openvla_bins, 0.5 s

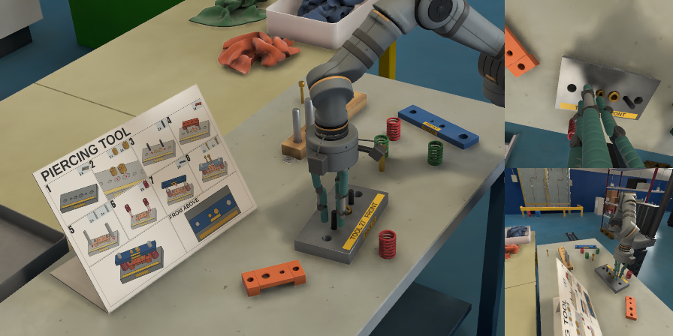R 167 96 1686, 9 83 55, -49 -45 75, 26. Base. Camera 1081, -8 -83 -55

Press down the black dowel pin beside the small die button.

127 111 117 128 128 128 53 128 128 128
